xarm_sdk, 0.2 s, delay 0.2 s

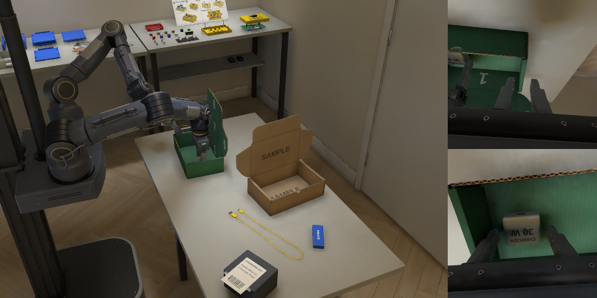R 559 -76 43, 0 0 -100, 2 100 0, 74. L 486 99 127, 58 -1 -82, 1 100 0, 24. Base. Camera 194 -1553 1085, 25 80 -55, 95 -31 -2
right.set_servo_cartesian([558.8, -76.0, 43.3, -179.8, 0.1, 178.9])
right.set_gripper_position(573)
left.set_servo_cartesian([485.6, 99.0, 127.1, 180.0, 35.2, 179.2])
left.set_gripper_position(188)
base.move(0.0, 0.0, 0.0)

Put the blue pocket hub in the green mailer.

right.set_servo_cartesian([548.0, -70.7, 91.9, -179.9, 0.0, 178.9])
left.set_servo_cartesian([485.3, 98.8, 127.2, 180.0, 35.2, 179.2])
